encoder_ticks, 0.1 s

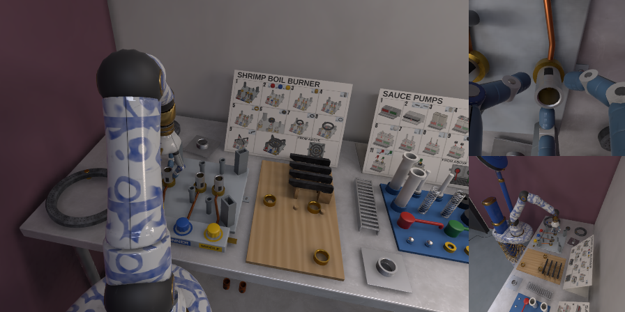R joints -17 26 -1 102 0 52 -50, 499 127 71, 0 -1 -100, 40 92 0, 39, tips 0 -27 146, 25 14 146, -24 14 146. Torso joints 448. Base. Camera -159 -168 701, 77 11 -62, 18 -98 6
1856,2345,2040,3211,2048,2636,1476,39,0,-27,146,25,14,146,-24,14,146,448,0,0,2048

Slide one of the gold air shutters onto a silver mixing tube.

1870,2320,2037,3203,2049,2668,1467,40,0,-27,146,25,14,146,-24,14,146,448,0,0,2048
